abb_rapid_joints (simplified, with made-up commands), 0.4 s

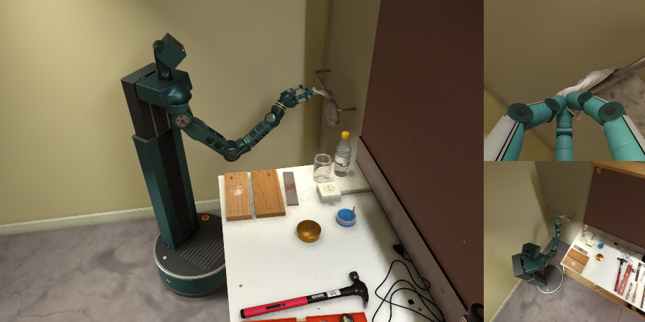R joints -51 34 94 117 -18 53, 458 549 1148, 53 84 11, 32 -8 -94, 0, tips 0 -6 153, 9 5 154, -6 3 152. Torso joints 553. Camera 1252 -1067 2096, -49 62 -61, 82 57 -7
MoveAbsJ [-51.4,33.7,94.1,116.5,-18.2,53.1], v10, fine, tool0;
g_MoveTo 0.0;
Set_thumb [0.0,-5.8,153.1];
Set_index [9.4,5.4,153.8];
Set_middle [-6.0,3.4,152.3];
Set_torso [553.3];

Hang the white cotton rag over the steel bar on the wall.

MoveAbsJ [-51.7,27.8,95.2,114.3,-17.6,55.3], v200, fine, tool0;
g_MoveTo 33.4;
Set_thumb [0.0,20.3,134.8];
Set_index [-24.3,-13.9,126.0];
Set_middle [23.0,-13.5,127.3];
